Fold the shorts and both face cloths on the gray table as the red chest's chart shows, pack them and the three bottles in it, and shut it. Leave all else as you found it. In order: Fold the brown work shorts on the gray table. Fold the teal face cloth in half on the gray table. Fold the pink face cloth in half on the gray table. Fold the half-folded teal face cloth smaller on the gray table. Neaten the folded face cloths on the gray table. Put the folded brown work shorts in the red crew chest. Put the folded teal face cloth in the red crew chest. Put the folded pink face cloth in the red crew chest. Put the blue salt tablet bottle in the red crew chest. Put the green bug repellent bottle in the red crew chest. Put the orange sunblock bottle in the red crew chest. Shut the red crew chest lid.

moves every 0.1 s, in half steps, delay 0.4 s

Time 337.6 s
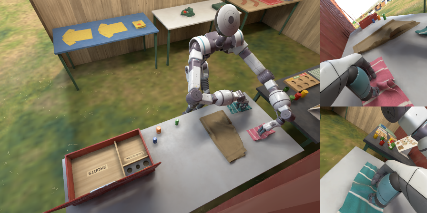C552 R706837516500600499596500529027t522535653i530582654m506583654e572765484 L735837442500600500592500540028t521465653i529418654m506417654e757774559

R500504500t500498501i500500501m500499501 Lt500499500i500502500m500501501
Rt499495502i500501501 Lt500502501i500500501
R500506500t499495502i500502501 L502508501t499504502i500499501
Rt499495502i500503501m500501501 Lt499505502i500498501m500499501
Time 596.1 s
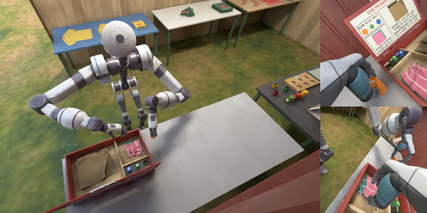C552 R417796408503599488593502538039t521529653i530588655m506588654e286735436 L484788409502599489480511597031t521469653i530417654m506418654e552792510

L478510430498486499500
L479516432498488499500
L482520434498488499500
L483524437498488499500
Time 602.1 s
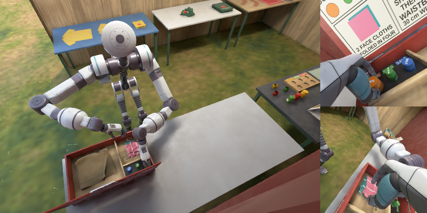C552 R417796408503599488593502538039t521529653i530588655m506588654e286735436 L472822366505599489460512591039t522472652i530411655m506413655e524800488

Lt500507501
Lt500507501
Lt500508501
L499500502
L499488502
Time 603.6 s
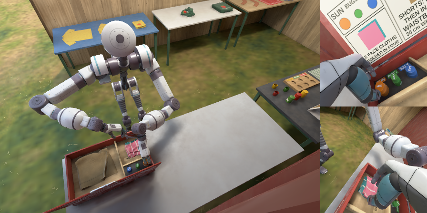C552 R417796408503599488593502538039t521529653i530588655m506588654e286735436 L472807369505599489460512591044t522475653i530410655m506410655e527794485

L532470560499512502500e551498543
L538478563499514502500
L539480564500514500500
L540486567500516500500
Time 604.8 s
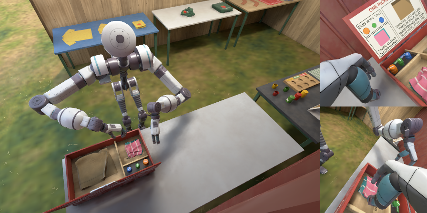C552 R417796408503599488593502538039t521529653i530588655m506588654e286735436 L491792402503599484483516597044t522474653i530410655m506410655e554792513

L541504558499516502500
L540504555499516502500
L538506554500516500500e537460588
L536506550498514499500e533456586
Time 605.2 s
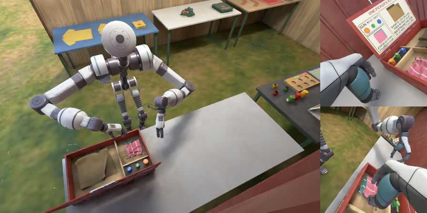C552 R417796408503599488593502538039t521529653i530588655m506588654e286735436 L500792415501598483495517598044t522474653i530410655m506410655e564789531

L533504547497514501500
L528504544499512502500
L528504539499510502500
L525504533500508500500
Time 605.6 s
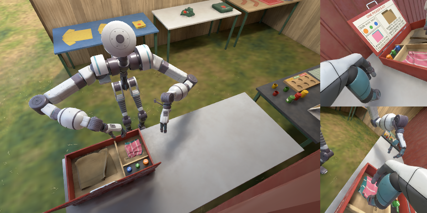C552 R417796408503599488593502538039t521529653i530588655m506588654e286735436 L509793428499598481507519598044t522474653i530410655m506410655e574780554

L521504528
L511502518
hold
hold
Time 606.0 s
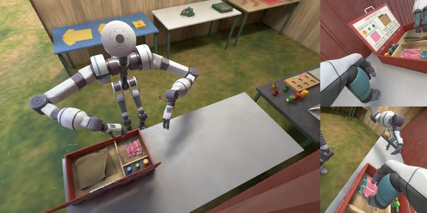C552 R417796408503599488593502538039t521529653i530588655m506588654e286735436 L514794436497598480514520597044t522474653i530410655m506410655e578772568

hold
hold
E497499
E481489
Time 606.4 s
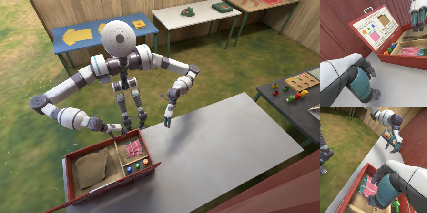C552 R417796408503599488593502538039t521529653i530588655m506588654e286735436 L515794438497598480515520597044t522474653i530410655m506410655e579770571

E451470
E418449
E394434
E389431
E405442
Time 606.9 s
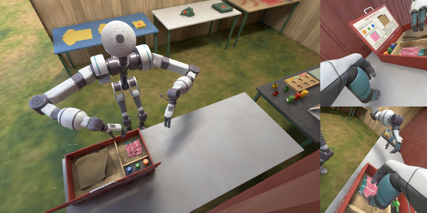C552 R417796408503599488593502538039t521529653i530588655m506588654e286735436 L515794438497598481515520597044t522474653i530410655m506410655e579770571

E438462
hold
hold
hold
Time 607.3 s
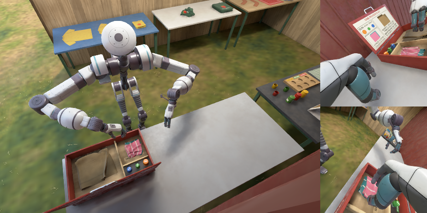C552 R417796408503599488593502538039t521529653i530588655m506588654e286735436 L515794438497598481515520597044t522474653i530410655m506410655e579770571

hold
hold
hold
B499500500
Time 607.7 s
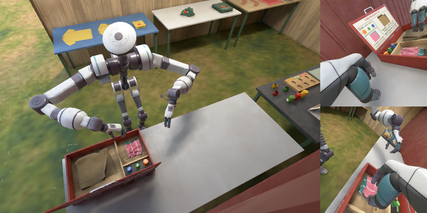C552 R417796408503599488593502538039t521529653i530588655m506588654e286735436 L515794438497598481515520597044t522474653i530410655m506410655e579770571

B492500500
L500500500 B478500500
B462500500
B448500500
B441500500
B439500500
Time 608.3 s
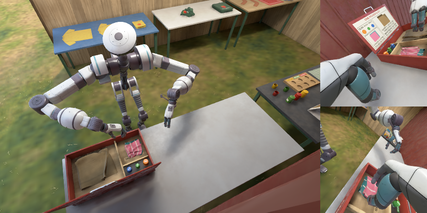C552 R417797409503599489593502538039t521529653i530588655m506588654e286735437 L515795439497598481515519597044t522474653i530410655m506410655e578770572

B444500500
B453500500
B467500500
B483500500
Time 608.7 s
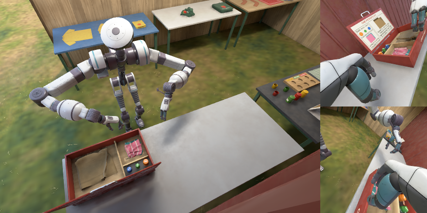C552 R406796432503599488593502538039t521529653i530588655m506588654e276734459 L505794463497598480515520597044t522474653i530410655m506410655e568770595

hold
hold
hold
hold
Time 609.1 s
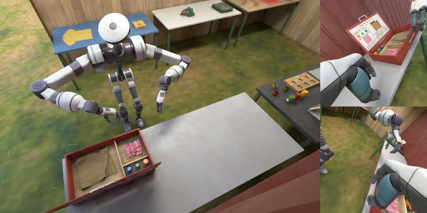C552 R400796447503599488593502538039t521529653i530588655m506588654e269735473 L498793477497598480515520597044t522474653i530410655m506410655e562770609

hold
hold
hold
hold
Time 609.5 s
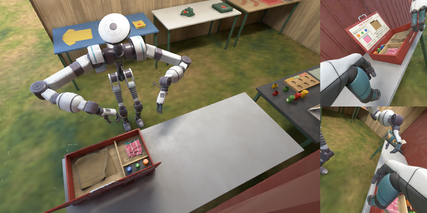C552 R401797444503599489593502538039t521529653i530588655m506588654e270735472 L499794474497598481515519597044t522474653i530410655m506410655e562770608

hold
hold
R500484494500506496500
R501468484498512494500
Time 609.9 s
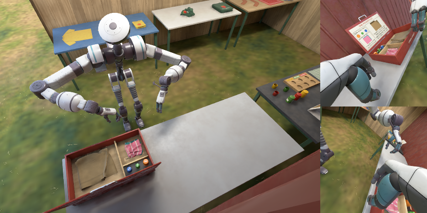C552 R401796445503599488593502538039t521529653i530588655m506588654e270735473 L499794475497598481515520597044t522474653i530410655m506410655e562770608

R502458476497516492500
R504456474497516490500
R504454470497518490500
R505450467497518490500
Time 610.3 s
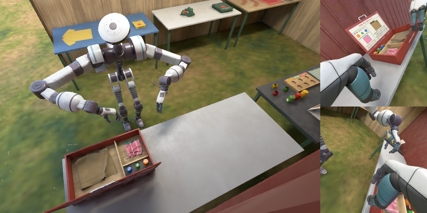C552 R401793443504599488594500534039t521529653i530588655m506588654e269734474 L499794475497598481515520597044t522474653i530410655m506410655e562770608

R505448465497518490500
R505446461497520488500
R507444457497520488500
R507444455497520488500
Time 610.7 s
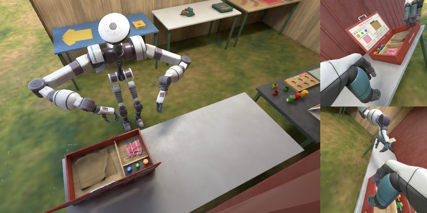C552 R402785438509599486597495524039t521529653i530588655m506588654e267732475 L499794475497598481515520597044t522474653i530410655m506410655e562770608

R508442451497522488500e498484500
R508440447497522488500
R508438445497522488500
R510440443497522488500
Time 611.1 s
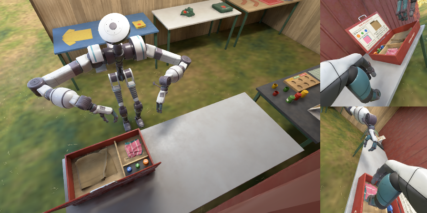C552 R404772429515597482599487509039t521529653i530588655m506588654e266730476 L499794475497598481515520597044t522474653i530410655m506410655e562770608

R509440441495522486500
R511438439495524486500
R511436435495524486500
R511438435495524488500
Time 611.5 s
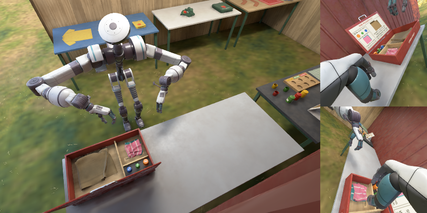C552 R405761419519596479598480495039t521529653i530588655m506588654e266728476 L499794475497598481515520597044t522474653i530410655m506410655e562770608

R511440431495524488500e519490481
R513440431495524486500e521484480
R513440429495524486500
R512440427495524486500
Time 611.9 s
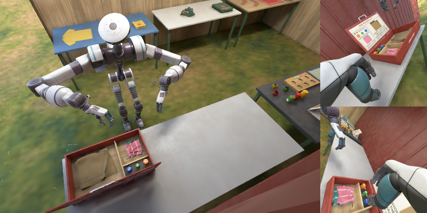C552 R408747405524593472593470478039t521529653i530588655m506588654e270726472 L499794475497598481515520597044t522474653i530410655m506410655e562770608

R512444425495524488500
R514442425495522488500
R516444425495522488500
R516446423495524486500
